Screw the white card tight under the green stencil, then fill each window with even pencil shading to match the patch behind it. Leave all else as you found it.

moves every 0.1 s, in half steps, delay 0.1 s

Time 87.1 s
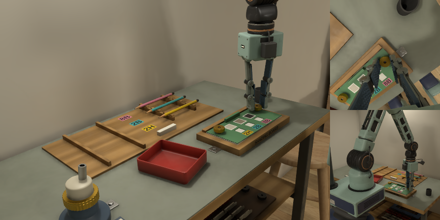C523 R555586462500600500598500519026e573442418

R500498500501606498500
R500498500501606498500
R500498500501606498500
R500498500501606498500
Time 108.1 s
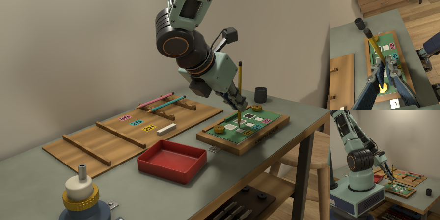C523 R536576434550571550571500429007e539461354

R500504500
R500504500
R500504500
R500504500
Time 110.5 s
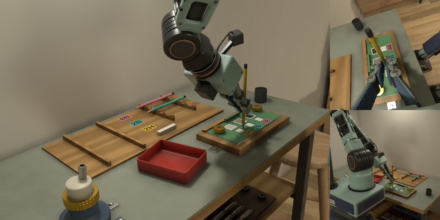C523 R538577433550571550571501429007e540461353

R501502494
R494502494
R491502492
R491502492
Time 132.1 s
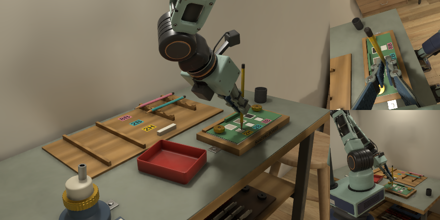C523 R537578434551570550570500429007e538462354

R492502509
R492502509
R498502503
R504502498
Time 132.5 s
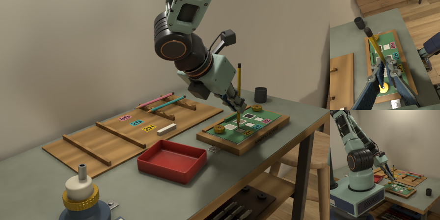C523 R535578435551570550570499429007e537463355

R507502495
R510502492
R510502492
R510502492
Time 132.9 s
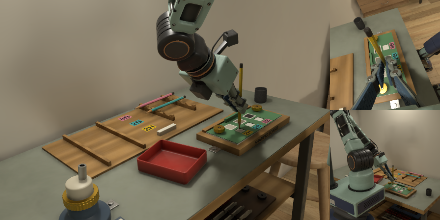C523 R536578434550571550571501429007e538462354

R510502492
R510502492
R510502492
R510502492
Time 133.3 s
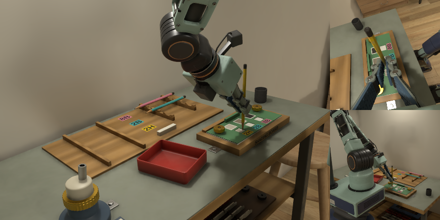C523 R538578433550570550571501429007e539462353

R504502498
R497502505
R493502508
R492502509
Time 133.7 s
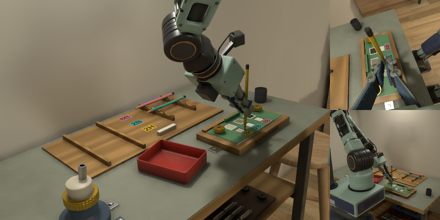C523 R539578432550570550570500429007e539462353

R492502509
R492502509
R494502506
hold
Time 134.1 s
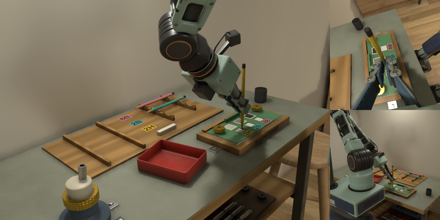C523 R537578434551570550570500429007e538462354

hold
R495502504
R492502507
R490502508
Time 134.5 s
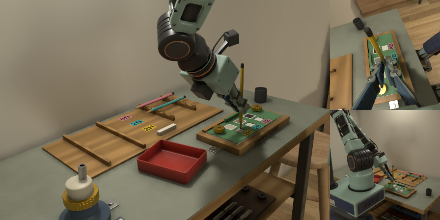C523 R536578434550570550570500429007e538463354

R492502509
R500502504
R504502500
R507502495
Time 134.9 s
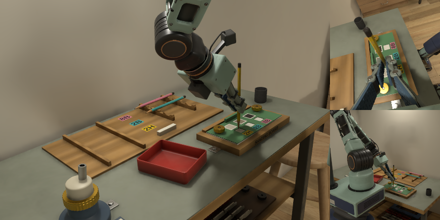C523 R535578435550571550570500429007e537463355

R510502492
R510502492
R510502492
R510502492
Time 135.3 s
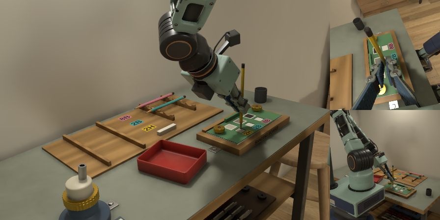C523 R537578434550571550571501429007e538462354

R511502490
R511502490
R510502492
R503502499
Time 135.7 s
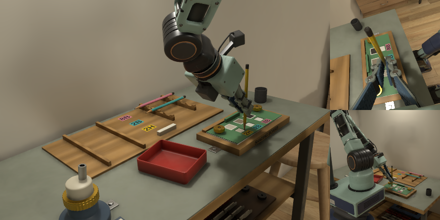C523 R539578432550570550571501429007e540462352

R497502505
R494502510
R492502509
R490502508
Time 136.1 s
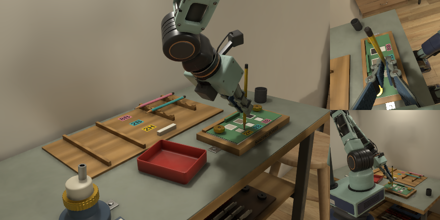C523 R538578433551570550570500429007e539462353

R490502508
R490502508
R492502509
R492502509
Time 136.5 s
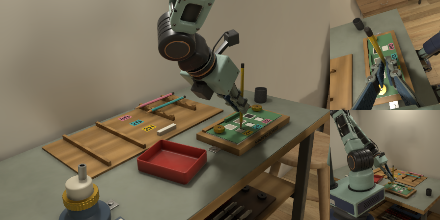C523 R537578435551570550570500429007e538463354

R490502508
R492502502
R493502496
R491502492
